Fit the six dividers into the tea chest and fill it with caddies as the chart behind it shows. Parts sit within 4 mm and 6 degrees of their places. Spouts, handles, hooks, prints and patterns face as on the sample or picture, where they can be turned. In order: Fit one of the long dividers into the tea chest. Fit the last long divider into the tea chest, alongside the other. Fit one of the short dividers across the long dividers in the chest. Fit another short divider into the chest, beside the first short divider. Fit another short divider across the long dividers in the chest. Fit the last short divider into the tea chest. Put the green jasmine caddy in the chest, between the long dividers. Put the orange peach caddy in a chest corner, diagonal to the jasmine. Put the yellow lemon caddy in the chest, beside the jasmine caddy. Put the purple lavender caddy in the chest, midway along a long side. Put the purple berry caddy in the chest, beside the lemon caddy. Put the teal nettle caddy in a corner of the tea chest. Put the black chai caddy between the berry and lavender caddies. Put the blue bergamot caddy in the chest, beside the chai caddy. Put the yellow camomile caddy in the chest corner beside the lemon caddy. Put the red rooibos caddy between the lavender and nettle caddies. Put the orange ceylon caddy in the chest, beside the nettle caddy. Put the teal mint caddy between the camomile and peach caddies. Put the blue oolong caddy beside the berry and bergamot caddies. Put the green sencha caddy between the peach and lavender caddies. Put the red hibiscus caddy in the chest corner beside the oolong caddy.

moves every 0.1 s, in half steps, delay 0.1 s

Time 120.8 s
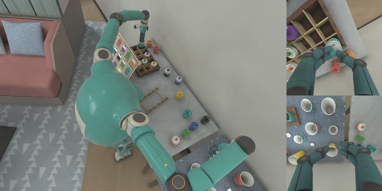C558 R612714296500600500453500588025t500479645i512520647m488520647e547669261 L521760561499600498510502600007t500512645i512487647m488487646e469683512

L500544500
L500544500
L500540500t500493497i500507497m500505498
L500528500t500498499i500502499m500502499
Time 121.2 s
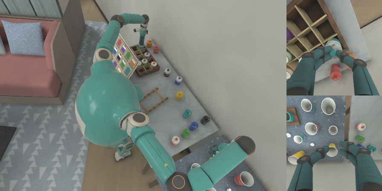C558 R612714296500600500453500588025t500479645i512520647m488520647e547669261 L521770561499600498510502600007t500512645i512487647m488487646e471688512

L500518500t500501500i500499500m500499500
Lt500502500i500498500m500498500
Lt500503500i500497500m500497500
Lt500504500i500496500m500495500
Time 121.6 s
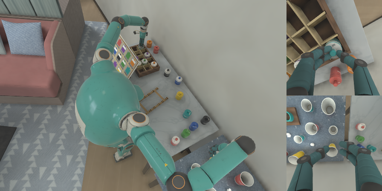C558 R612714296500600500453500588025t500479645i512520647m488520647e547669261 L521775561499600499509501600011t500513646i512486647m488486646e472690512

Lt500508500i500493500m500493500
Lt500506500i500495500m500496500
Lt500506500i500497500
L500492500
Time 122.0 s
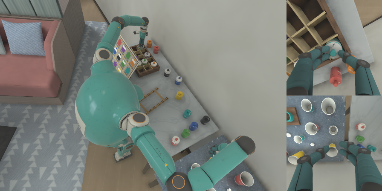C558 R612714296500600500453500588025t500479645i512520647m488520647e547669261 L521775561499600499510501600023t500520645i512480647m488480646e472690512

L500472500t500501500
L506454494
L519448476t500499500
L539460453
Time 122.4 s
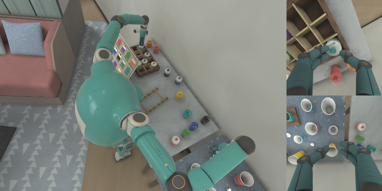C558 R612714296500600500453500588025t500479645i512520647m488520647e547669261 L521769561499600499510501600026t500522645i512479647m488480646e470687512

L561478428
L574492410
L583498403e539480487
L584502402501500498500e547482484
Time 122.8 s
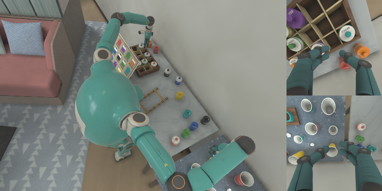C558 R612714296500600500453500588025t500479645i512520647m488520647e547669261 L531764549499600499510501600025t500522645i512479647m488480646e472682511

L582502401
L581502402
L583504403
L583506403
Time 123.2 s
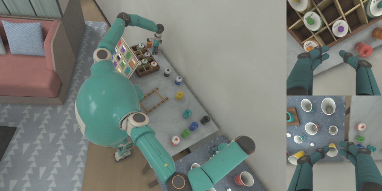C558 R612714296500600500453500588025t500479645i512520647m488520647e547669261 L551764526500600499510501600025t500521645i512479647m488480646e483679507

L583506403501502498500
L582506405
L577510410
L567514420e565510453
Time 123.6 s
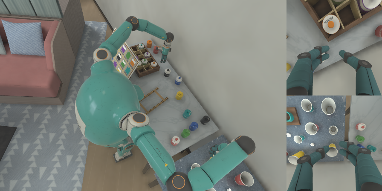C558 R612714296500600500453500588025t500479645i512520647m488520647e547669261 L566765507500600500510500599025t500521645i512479647m488480646e498680500

L549516442
L530510464
L512506486
hold
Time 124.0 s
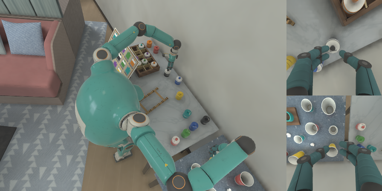C558 R612715296500600500453500588025t500479645i512520647m488520647e547669261 L579768491500600500510500599025t500521645i512479647m488480646e509683491

L499500502
hold
L500504500
L499516502
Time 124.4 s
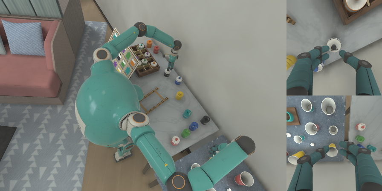C558 R612714296500600500453500588025t500479645i512520647m488520647e547669261 L580768491500600499510501599025t500521645i512479647m488480646e510683491

L496530503
L497536501
L500534500t500495500i500505500m500504500
L500526500
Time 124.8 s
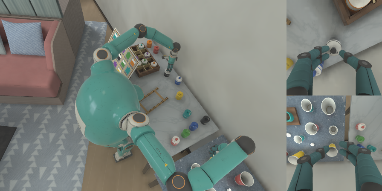C558 R612714296500600500453500588025t500479645i512520647m488520647e547669261 L579773491500600499510501599025t500521645i512479647m488480646e510686491

L500516500t500495500i500505500
Lt500495500i500505500m500504500
L499502502t500495500i500505500m500504500
Lt500495500i500505500
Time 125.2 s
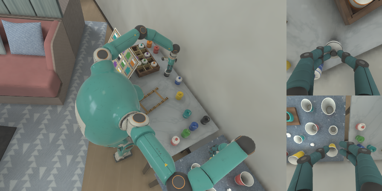C558 R612714296500600500453500588025t500479645i512520647m488520647e547669261 L579777491500600499510501599013t500515645i512485647m488484646e511688491

Lt500499500i500506500m500504500
Lt500498499i500502499m500501500
Lt500494497i500505497m500504498
L500492500t500489495i500507496m500506497
L500472500t500489495m500507497
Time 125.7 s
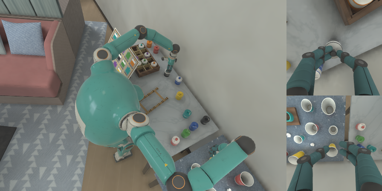C558 R612714296500600500453500588025t500479645i512520647m488520647e547669261 L579777491500600499510501599009t500513645i512488646m488486646e511688491

L500448500500506500500
L497430501500518500500
L491424504500532500500i500507497
L485424510500544500500
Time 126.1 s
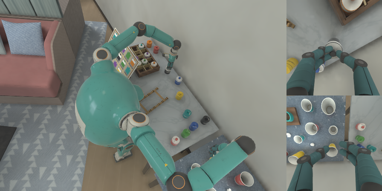C558 R612714296500600500453500588025t500479645i512520647m488520647e547669261 L579768492500600500516500599007t500512645i512489646m488486646e509683492

L476430515499558502500
L465438520499572502500
L454448528499580502500
L444466534499584502500
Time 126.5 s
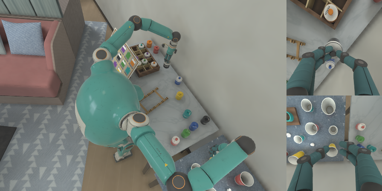C558 R612714296500600500453500588025t500479645i512520647m488520647e547669261 L573751495500600500561500579007t500512645i512489646m488486646e501675496

L437478537499586502500
L433488537499586502500e437490530
L432494539499586502500e436492527
L434498540499586502500
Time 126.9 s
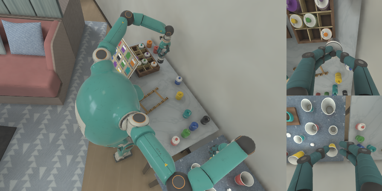C558 R612714296500600500453500588025t500479645i512520647m488520647e547669261 L559747503499600500596501528007t500512645i512489646m488486646e488672503

L432502539498584504500
L434498540499586502500
L435498538499586502500
L432500539499586502500
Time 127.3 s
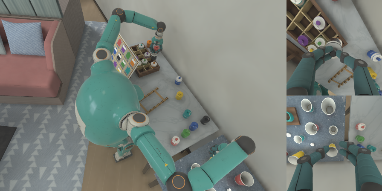C558 R612714296500600500453500588025t500479645i512520647m488520647e547669261 L547747511499600500597501474007t500512645i512489646m488486646e474673508

L433502537499584502500
L435504538500580500500e435500507
L435510538502572501500e442498503
L437520537502560501500
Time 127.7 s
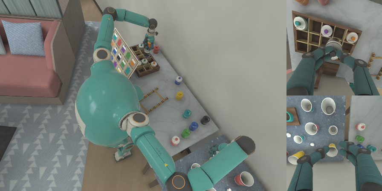C558 R612714296500600500453500588025t500479645i512520647m488520647e547669261 L530747520499600502559502419007t500512645i512489646m488486646e460674511

L448530529499544502500
L470538518499528502500
L490540506500516500500
L497532501500508500500
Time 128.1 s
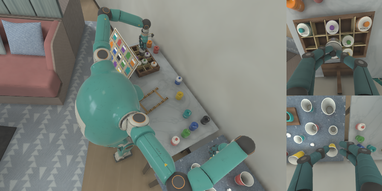C558 R611714296500600500453500588025t500479645i512520647m488520647e547669261 L522753526499600502534502406007t500512645i512489646m488486646e451675511

L500516500t500491497i500506498m500508497
L500506500
hold
hold
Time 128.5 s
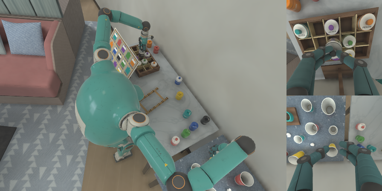C558 R612714296500600500453500588025t500479645i512520647m488520647e547669261 L521758526499600502531502405007t500512645i512489646m488486646e452676512

L500510500499500497500
L502520501
L500528500
L500532500
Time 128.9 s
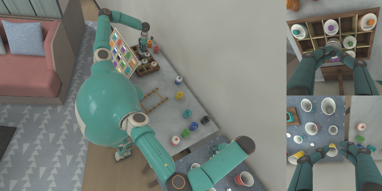C558 R612714296500600500453500588025t500479645i512520647m488520647e547669261 L521761526500600502531502405007t500512645i512488646m488486646e452677512

L500540500
L501544498
L501544498
L500538500t500493497i500505498m500506498
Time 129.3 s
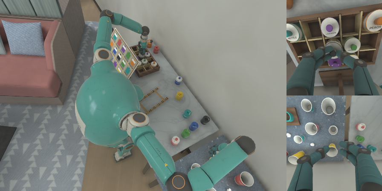C558 R612714296500600500453500588025t500479645i512520647m488520647e547669261 L521769526500600502531502405007t500512645i512488646m488486646e454680512

L500528500t500498499i500502499m500502499
L498518499t500501500i500499500m500499500
L500508500t500502500i500498500m500498500
Lt500503500i500496500m500497500e503496499
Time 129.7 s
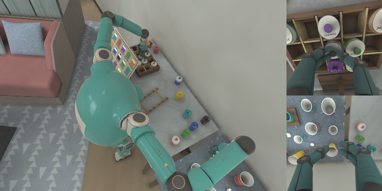C558 R612714296500600500453500588025t500479645i512520647m488520647e547669261 L522775526500600502531502405010t500513645i512488646m488485646e455682513

Lt500504500i500495500m500496500
Lt500509500i500492500m500493500
Lt500510500i500495500m500495500
Lt500510501m500498500
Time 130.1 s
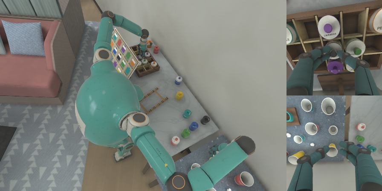C558 R612715296500600500453500588025t500479645i512520647m488520647e547669261 L522775526500600502531502405019t500517644i512482646m488480646e456682513

L500492500t500508501
L500470500t500501501i500501500
L507452495500498500500t500494499i500503499m500503499
L527450483500492500500t500488497i500506498m500505498
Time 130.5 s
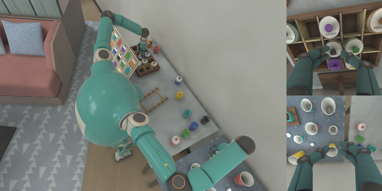C558 R612714296500600500453500588025t500479645i512520647m488520647e547669261 L522771526500600502531502405027t500525645i512481646m488479646e455681513

L545462470500482500500t500501500i500499500m500499500
L563478458500468500500t500502501i500497501m500498501
L572492454500452500500e569496493
L575500452500436500500m500499501
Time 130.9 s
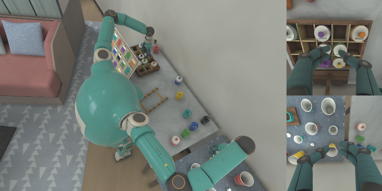C558 R612714296500600500453500588025t500479645i512520647m488520647e547669261 L532764519500600502548502412023t500521645i512481646m488480646e460679512

L574502451500422500500
L574502451500414500500
L574502451501412498500
L574504451501410498500e575502474
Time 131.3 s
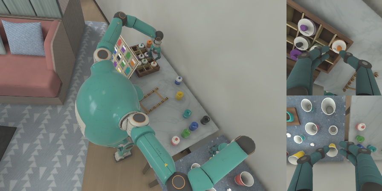C558 R612714296500600500453500588025t500479645i512520647m488520647e547669261 L548764508499600501588502452025t500522645i512480646m488479646e476680509

L575504452499410497500e575500469
L575504452501410498500
L574504451501410498500
L574504451501410498500
